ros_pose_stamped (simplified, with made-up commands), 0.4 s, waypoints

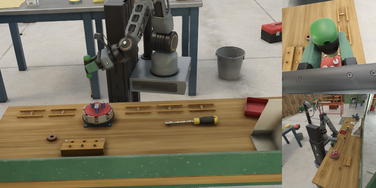R -201 -382 1065, -88 -24 -40, -27 96 2, 33. Base. Camera 357 -1747 1740, -21 84 -49, 98 22 -4
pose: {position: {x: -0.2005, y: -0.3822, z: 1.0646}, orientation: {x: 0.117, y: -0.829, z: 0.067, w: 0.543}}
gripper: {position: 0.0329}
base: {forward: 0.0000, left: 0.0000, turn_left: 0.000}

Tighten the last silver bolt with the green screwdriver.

pose: {position: {x: -0.2027, y: -0.3818, z: 1.0654}, orientation: {x: 0.148, y: -0.824, z: 0.088, w: 0.540}}
gripper: {position: 0.0004}
